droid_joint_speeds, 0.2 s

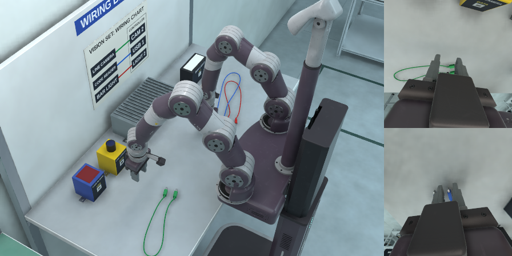R joints -6 29 21 121 -1 10 -94, 357 -160 852, -1 0 -100, 98 18 -1, 24. L joints 15 25 4 120 17 27 -30, 417 256 950, 11 -10 -99, -1 -99 10, 38. Torso joints 700. Base. Camera -277 1141 2312, 33 -62 -71, -87 -49 2

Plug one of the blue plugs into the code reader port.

[-0.01, 0.14, 0.08, -0.06, 0.02, -0.16, -0.11, 0.75, 0.00, 0.00, 0.00, 0.00, 0.00, 0.00, 0.00, 0.59, 0.000, 0.000, 0.000, 0.00]
